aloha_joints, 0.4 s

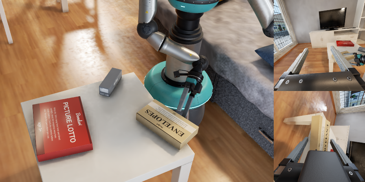R joints 26 0 -97 73 -31 -86 28, 360 70 502, 85 -11 -52, 48 -24 84, 80. L joints -9 34 51 82 114 -89 101, 347 416 775, 75 -65 -7, -66 -75 -1, 80. Torso joints 48. Camera 1265 128 1395, -72 -20 -67, -30 95 3
[-0.151, 0.586, 0.888, 1.429, 1.987, -1.555, 1.771, 1.00, 0.461, -0.001, -1.693, 1.274, -0.541, -1.496, 0.497, 1.00, 0.048]

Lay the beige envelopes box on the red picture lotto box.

[-0.151, 0.586, 0.888, 1.428, 1.987, -1.556, 1.770, 1.00, 0.452, -0.012, -1.695, 1.231, -0.547, -1.467, 0.520, 1.00, 0.048]
